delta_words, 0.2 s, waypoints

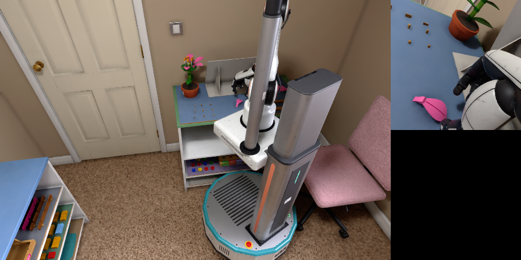R 282 928 1405, 1 100 1, -88 0 48, 33, tips 21 29 177, 21 104 178, 9 62 106, -14 57 93, -30 55 85. Base. Camera 1766, -2 67 74, 100 4 0

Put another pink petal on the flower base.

R down 11 near 1 open 1t500500500i500500500m500500499r500500500l500500500 B500500500
